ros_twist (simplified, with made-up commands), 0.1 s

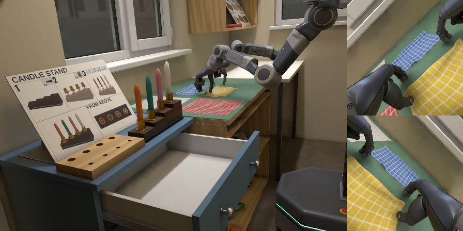R 629 -100 790, 1 0 -100, 99 15 1, 47, tips 15 16 124, 24 78 125, 6 78 125, -10 40 66, -21 39 60. L 630 106 792, 1 0 -100, -99 16 -1, 47, tips 15 -16 124, 24 -78 125, 6 -78 126, -10 -40 66, -22 -39 59. Base. Camera 26 1534 1121, 48 -83 -29, -88 -47 -8

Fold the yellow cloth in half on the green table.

right_twist: {linear: {x: -0.029, y: -0.001, z: 0.016}, angular: {x: 0.02, y: -0.17, z: 0.00}}
right_gripper: {position: 0.047}
right_thumb: {thumb_x: 0.000, thumb_y: 0.000, thumb_z: 0.000}
right_index: {index_x: 0.000, index_y: 0.000, index_z: 0.000}
right_middle: {middle_x: 0.000, middle_y: 0.000, middle_z: 0.000}
right_ring: {ring_x: 0.000, ring_y: 0.000, ring_z: 0.000}
right_little: {little_x: 0.000, little_y: 0.000, little_z: 0.000}
left_twist: {linear: {x: -0.048, y: -0.004, z: 0.024}, angular: {x: -0.02, y: -0.14, z: 0.00}}
left_gripper: {position: 0.047}
left_thumb: {thumb_x: 0.000, thumb_y: 0.000, thumb_z: 0.000}
left_index: {index_x: 0.000, index_y: 0.000, index_z: 0.000}
left_middle: {middle_x: 0.000, middle_y: 0.000, middle_z: 0.000}
left_ring: {ring_x: 0.000, ring_y: 0.000, ring_z: 0.000}
left_little: {little_x: 0.000, little_y: 0.000, little_z: 0.000}
cmd_vel: {linear: {x: 0.000, y: 0.000}, angular: {z: 0.00}}
